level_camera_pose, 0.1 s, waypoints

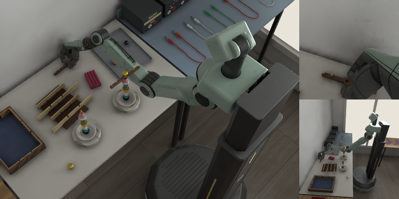R -386 1707 1250, -35 85 -39, -75 0 66, 20, tips 20 29 148, 20 84 150, 8 53 90, -13 48 79. Base. Camera 1726, 2 85 52, 100 -2 0
R404927562465585461425500566020t500500500i500500500m500500500r500500500 B500500500

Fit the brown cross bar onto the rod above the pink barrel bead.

R404927562465585461425500566008t499507501i501491500r500500499
